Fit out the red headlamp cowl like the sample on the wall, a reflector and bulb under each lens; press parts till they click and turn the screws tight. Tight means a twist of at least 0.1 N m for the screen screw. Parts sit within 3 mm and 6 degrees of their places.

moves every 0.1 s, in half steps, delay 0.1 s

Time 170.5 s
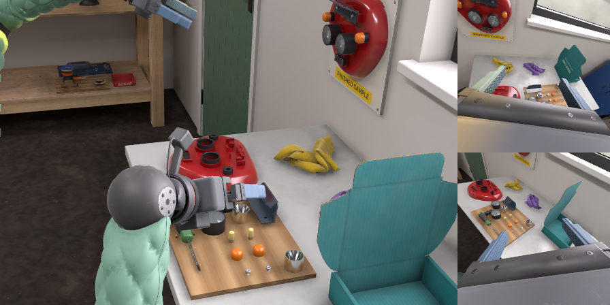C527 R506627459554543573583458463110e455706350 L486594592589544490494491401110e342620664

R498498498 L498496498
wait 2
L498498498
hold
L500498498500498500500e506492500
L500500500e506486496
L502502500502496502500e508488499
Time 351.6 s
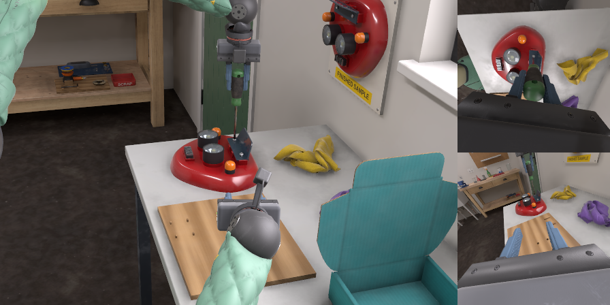C527 R515659509497526596600501503050e464686349 L514652634500600499599500513032e390564639

L496494498500386500500
L496494498500392500500
L496502498502428500500
L496510498500470500500
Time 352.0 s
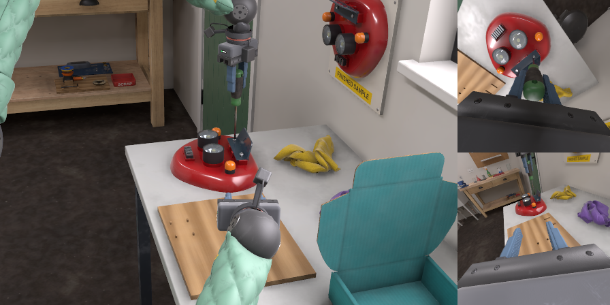C527 R515659509497526596600501503050e464686349 L513652634500600500558500581032e394550625

L496508500500492500500e523512506
Le519516511
hold
hold
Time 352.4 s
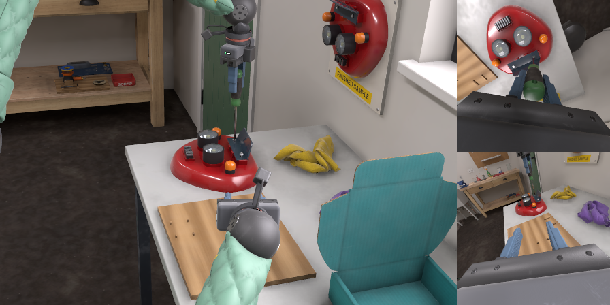C527 R515659509497526596600501503050e464686349 L513652634501600500546500589032e395548624

L498500498
L496492498
L496490498
hold
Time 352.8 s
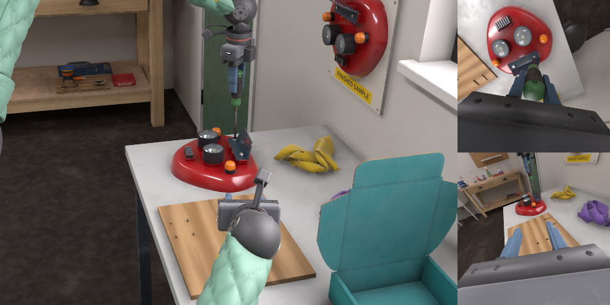C527 R515659509497526596600501503050e464686349 L513652634500600500546500589032e395548623

hold
hold
L500496498502500500500e521512506
L500498498504500502500e521516510
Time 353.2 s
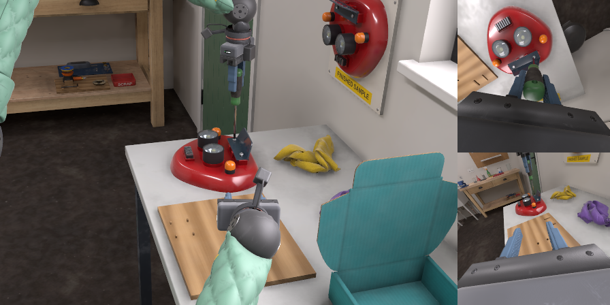C527 R515659509497526596600501503050e464686349 L513652634500600500546500589032e395548623

L502500498e521520516
L502502498e519524519
Le519520515
L498498500
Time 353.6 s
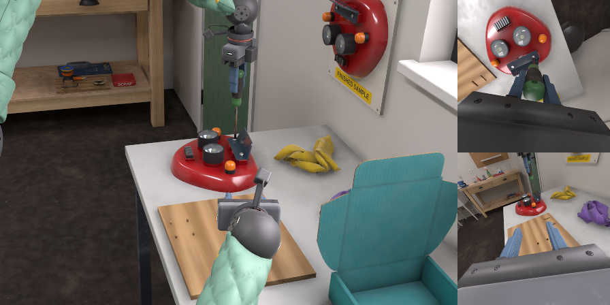C527 R515659509497526596600501503050e464686349 L514653634499600502546499589032e395550626

L496496500
L494498500
L494498500
L494496498
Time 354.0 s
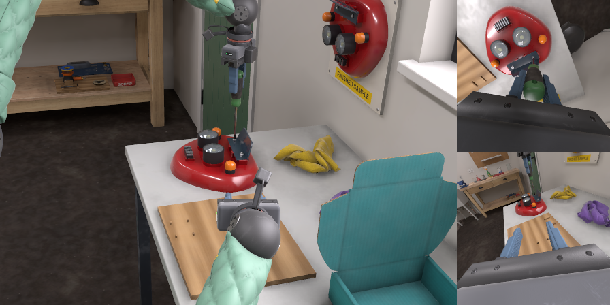C527 R515659509497526596600501503050e464686349 L513653634499600502546499589032e395551627

L494496496
hold
L496496494
hold
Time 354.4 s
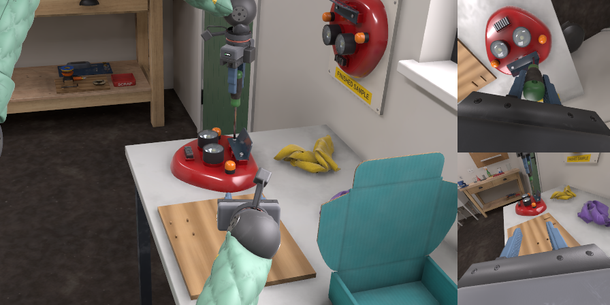C527 R515659509497526596600501503050e464686349 L513653634500600502546498589032e394551627

L498498494
L500498494
L502498496
hold
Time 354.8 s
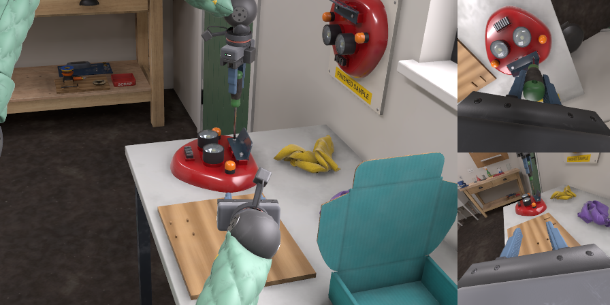C527 R515659509497526596600501503050e464686349 L513653633500600503546497589032e394550626

L502498498
L500498500
L498500500
L496500498
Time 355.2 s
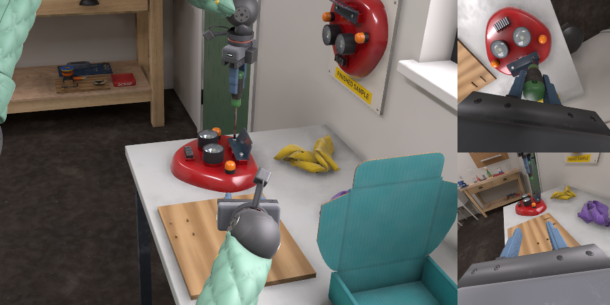C527 R515659509497526596600501503050e464686349 L514653633498600503546498589032e396550626

L496500498
L496502498
L498504498
hold
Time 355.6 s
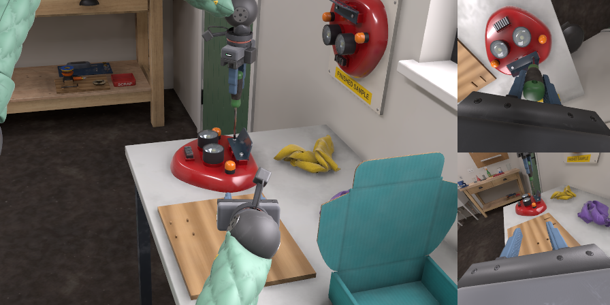C527 R515659509497526596600501503050e464686349 L513653634499600502546498589032e395551626

hold
L498504498498546500500
L496504498498594500500
L496504500498614500500
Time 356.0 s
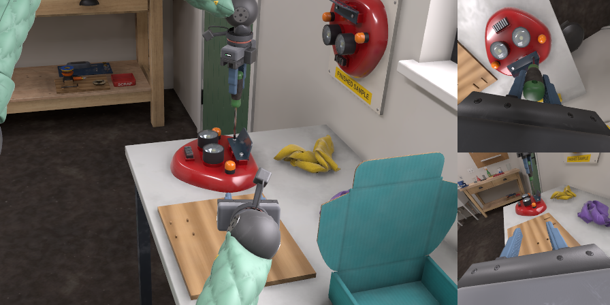C527 R515659509497526596600501503050e464686349 L513653633499600503557498582032e394552628

L496504500498612498500
L498504498498614498500
L500504496498612498500
L500504496496612498500e503590560
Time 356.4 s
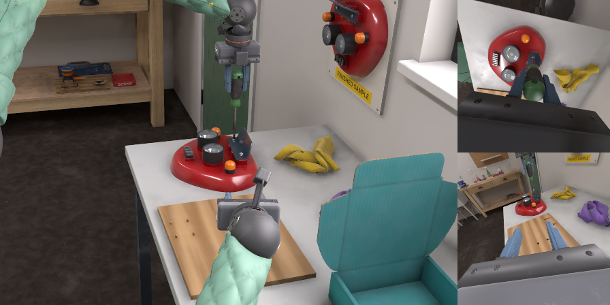C527 R515659509497526596600501503050e464686349 L513653634501600503599499513032e389566641

L500504496496614498500
L498504496496616498500
L498504496494614498500
L500504496494614498500
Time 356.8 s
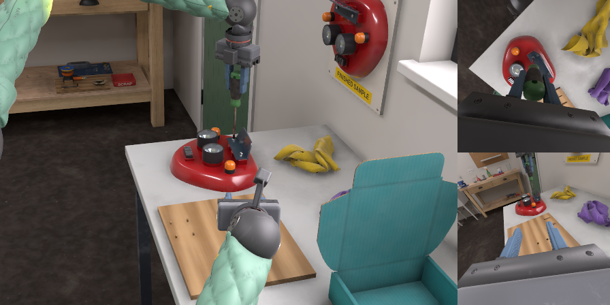C527 R515659509497526596600501503050e464686349 L513653634501600502576501436032e388581651

L500504496494614498500
L500504496494616498500
L498502496494614498500
L498502496494612498500
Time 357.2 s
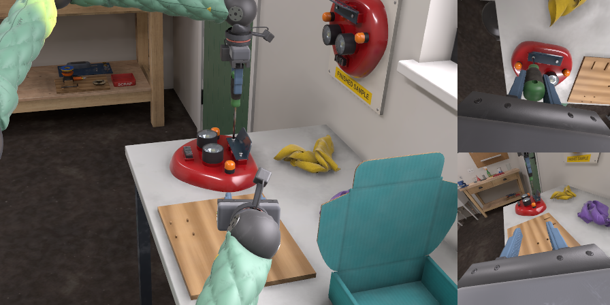C527 R515659509497526596600501503050e464686349 L513653634500600501503501400032e388594657

L498502496496610498500
L498502494496584498500
L498502496496556498500
L498502496496542498500
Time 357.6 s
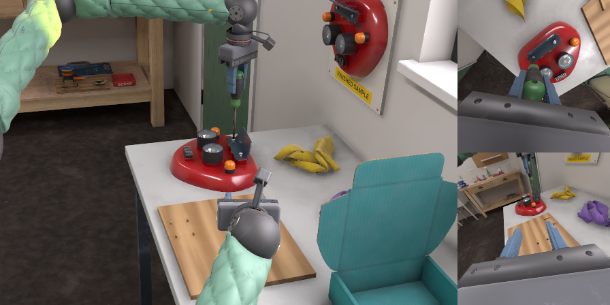C527 R515659509497526596600501503050e464686349 L513653634499600500435499424032e389604661

L498502496496538498500
L498502496496538498500
L498502496498538498500
L498502496498540498500
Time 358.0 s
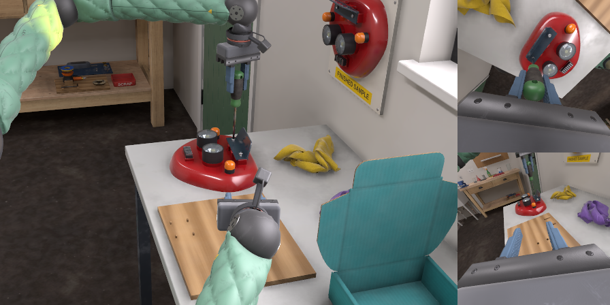C527 R515659509497526596600501503050e464686349 L513653634499600499418499443032e390607662

L498502496498538498500
L498502496496538498500
L498502496496538498500
L498502496498538498500
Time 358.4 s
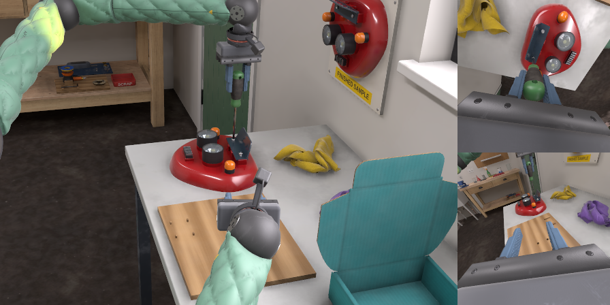C527 R515659509497526596600501503050e464686349 L513653634498600499404498472032e391609662

L498502496498544498500
L498502496498570498500
L498502496498590498500
L498500498498558498500e516518501
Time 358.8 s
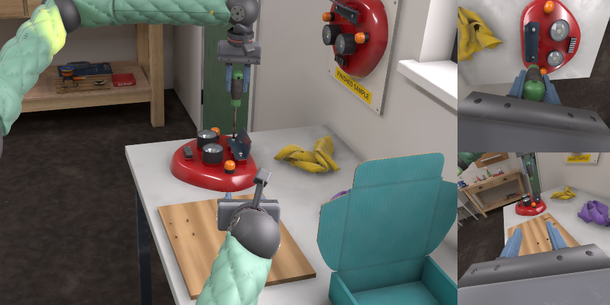C527 R515659509497526596600501503050e464686349 L513653634497600500400497509032e392611663

L498498498498514498500
L498494498498492496500
L498492496498488496500
L498490496498488498500
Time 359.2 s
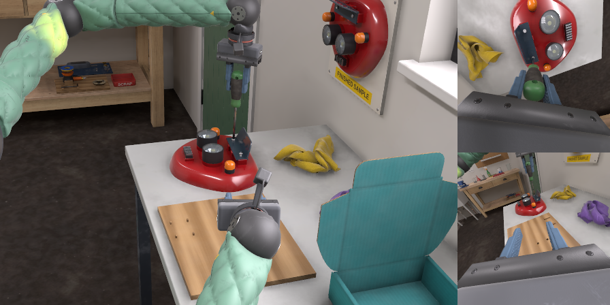C527 R515659509497526596600501503050e464686349 L513653634497600500405497531032e392614663

L496488498500482498500
L496490498500446498500
L496494500500414500500
L496496500500422502500
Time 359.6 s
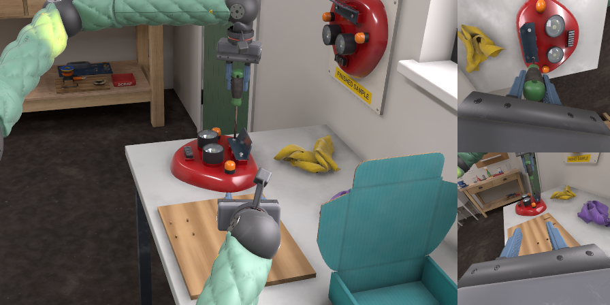C527 R515659509497526596600501503050e464686349 L514652633499600498400499510032e391613663

L496494498500446500500
L496496498500460500500
L496496500500464500500
L496496500500464500500
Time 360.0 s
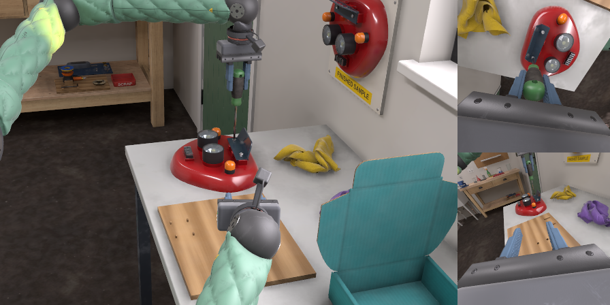C527 R515659509497526596600501503050e464686349 L514652634499600498405498467032e391609662

L496494498500458500500
L496496498500432500500
L496496498502404500500e505468490
L496496498502390500500
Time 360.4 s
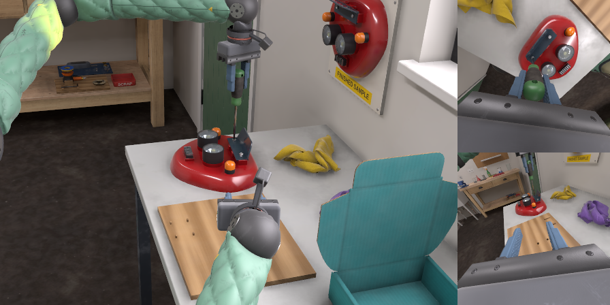C527 R515659509497526596600501503050e464686349 L514652634499600497426498433032e390605661

L496496498500386500500
L496496498500388498500
L496494498500386498500
L496494498500388500500
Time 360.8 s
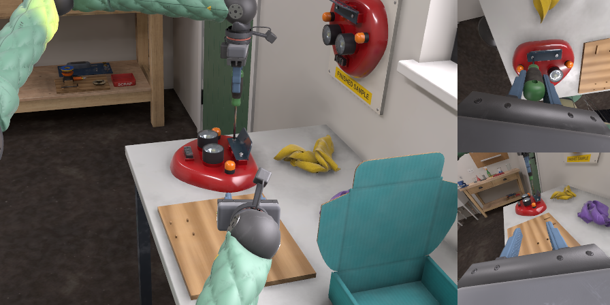C527 R515659509497526596600501503050e464686349 L514652634501600498499498400032e388596658

L496494500500388500500
L496494498500386500500
L496496498500386500500
L496496498500386500500
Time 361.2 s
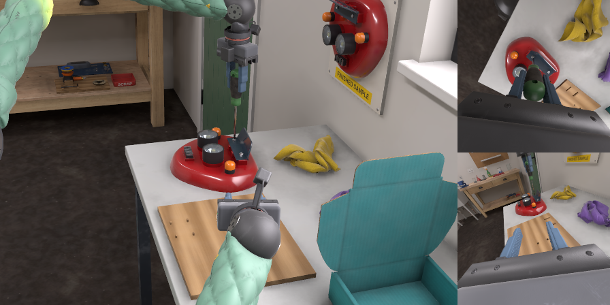C527 R515659509497526596600501503050e464686349 L513652634502600500573498432032e386583652

L498494498500386500500
L496494498500386500500
L498494498500388500500
L498496498500388500500
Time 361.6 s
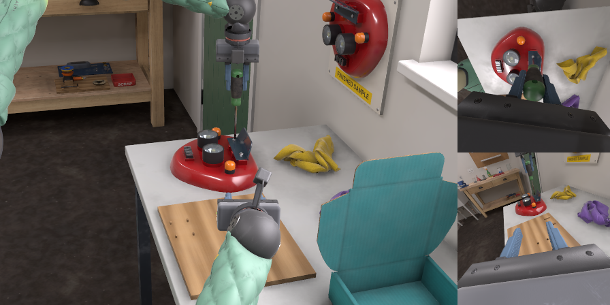C527 R515659509497526596600501503050e464686349 L513652634502600501600498510032e388568643

L498496498500388500500
L498494498500386500500
L496496498500394500500
L496502498500432500500
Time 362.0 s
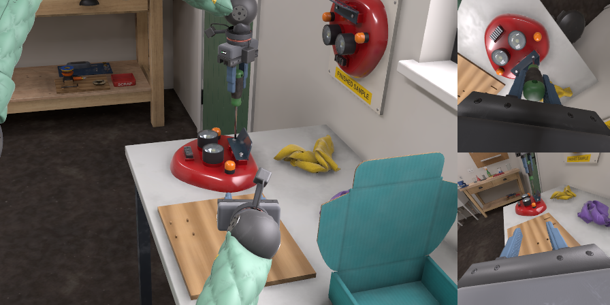C527 R515659509497526596600501503050e464686349 L513652634500600502559499581032e393552629

L498508498500470500500
L498508500500490500500
hold
hold
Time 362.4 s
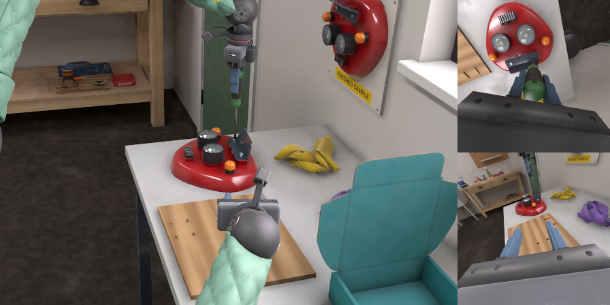C527 R515659509497526596600501503050e464686349 L513653633499600502530498595032e397547623

hold
L496500498
L496494498e511512507
L496490500500502500500
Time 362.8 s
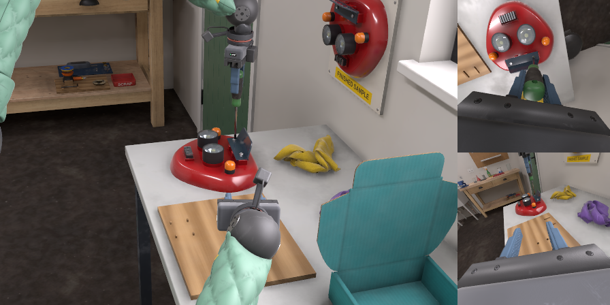C527 R515659509497526596600501503050e464686349 L513653633499600502529499596032e397547622

L496488500
L496488498500502502500
hold
L498496498500500500500
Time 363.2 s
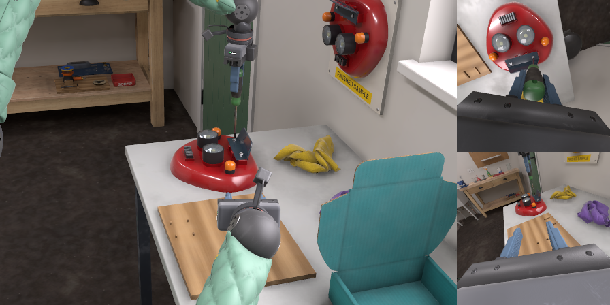C527 R515659509497526596600501503050e464686349 L513652634498600502530499595032e396548623

hold
hold
L498498498
L498502498
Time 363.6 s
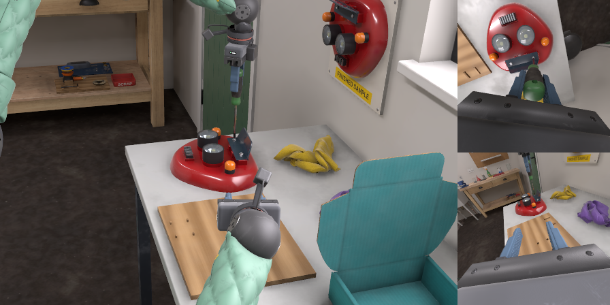C527 R515659509497526596600501503050e464686349 L513652634498600502530499595032e396548623

L496506498
L496510500500508500500
L498506500500546500500
L498502500500588500500
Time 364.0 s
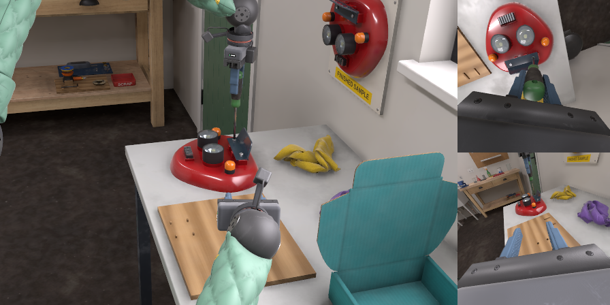C527 R515659509497526596600501503050e464686349 L513653634498600502531499595032e396549624

L498502500500608500500
L498502498498612498500
L500502498498616498500
L500502498498614498500
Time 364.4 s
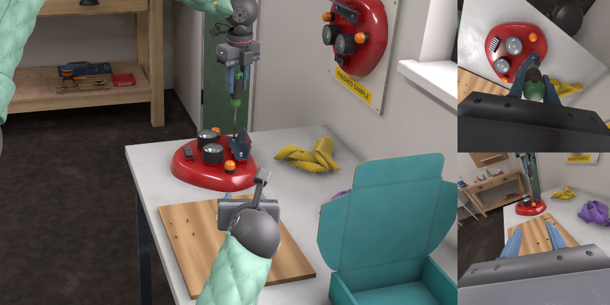C527 R515659509497526596600501503050e464686349 L513653634499600503587500549032e392560636

L500504496498612498500
L500504496498614498500
L500504496496616498500
L500504496494614498500
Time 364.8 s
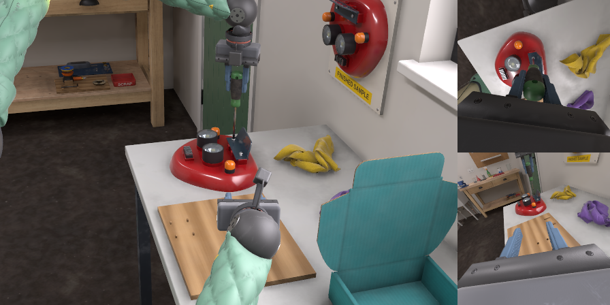C527 R515659509497526596600501503050e464686349 L513653634500600504598501479032e389573646

L500504496494614496500
L500504496494616496500
L500504494496614498500
L500504494496614498500
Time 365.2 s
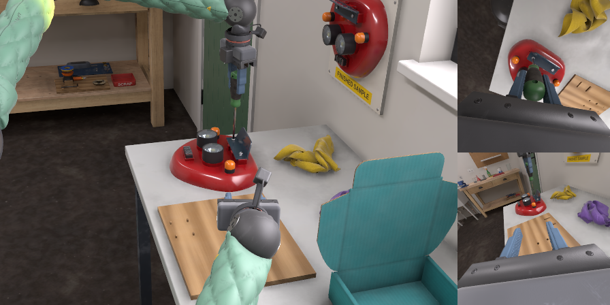C527 R515659509497526596600501503050e464686349 L513653634501600502541501409032e388587654

L500504494494616498500
L498504496494612498500
L498504496494584498500
L498504496496554498500
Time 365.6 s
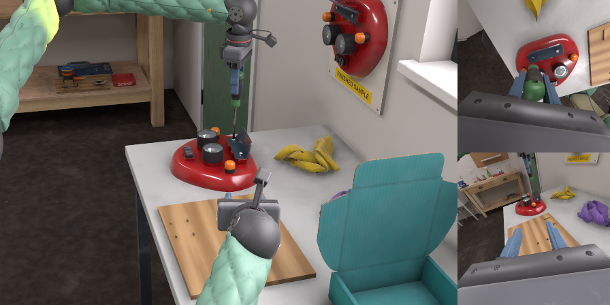C527 R515659509497526596600501503050e464686349 L514653634501600500460500409032e388599659

L498504496496540498500
L498504496496538498500
L498504496496538498500
L498504496498538498500
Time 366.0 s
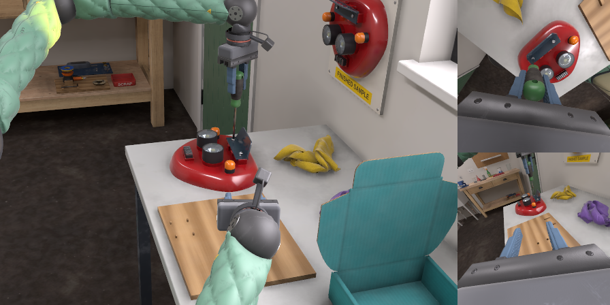C527 R515659509497526596600501503050e464686349 L513653634500600499431499428032e389604661

L498504496498540498500
L498504496498538498500
L498504498498538498500
L498504498498538498500
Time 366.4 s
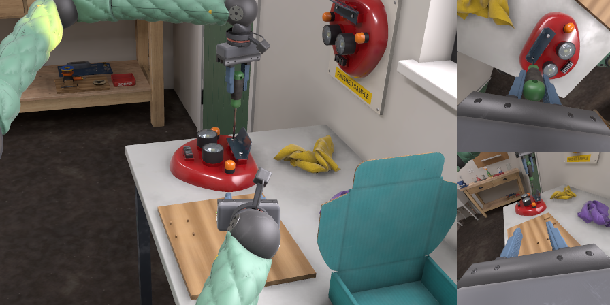C527 R515659509497526596600501503050e464686349 L513653634499600499414499450032e390607662

L498504498498538498500
L498504496498542498500
L498504496498568498500
L496504498498590498500
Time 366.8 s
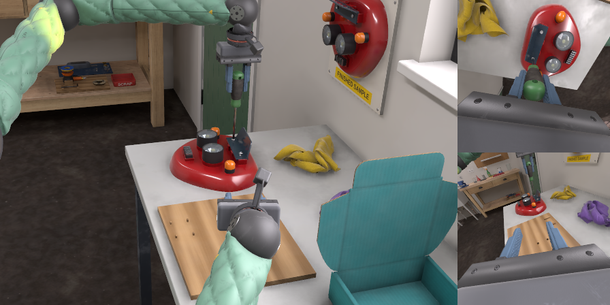C527 R515659509497526596600501503050e464686349 L513653634498600498403498476032e391609662

L498500498498560496500
L498498498498514496500
L498494498498492496500e508504499
L496490496500488498500
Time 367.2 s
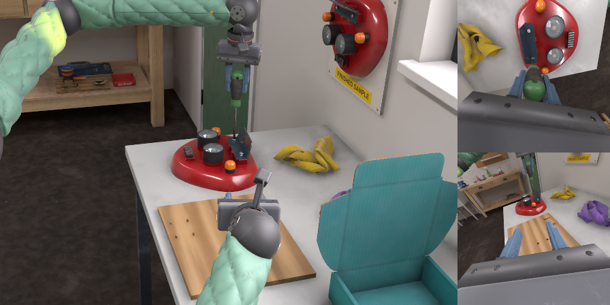C527 R515659509497526596600501503050e464686349 L513653634498600498401498516032e391613663

L496488496500488498500
L496486496500482498500
L496490498500450500500
L498494500500416500500
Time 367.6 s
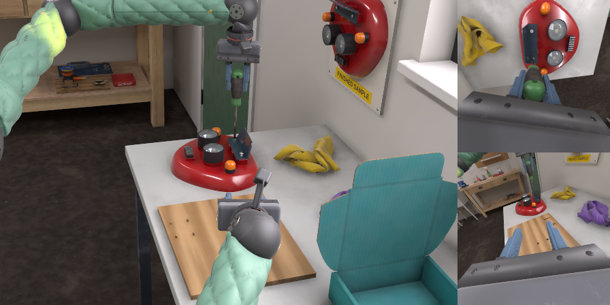C527 R515659509497526596600501503050e464686349 L513652634499600498400499505032e391613663

L498496500500400500500
L496496498500400500500e503468490
L496494498500396500500
L496496500500398500500
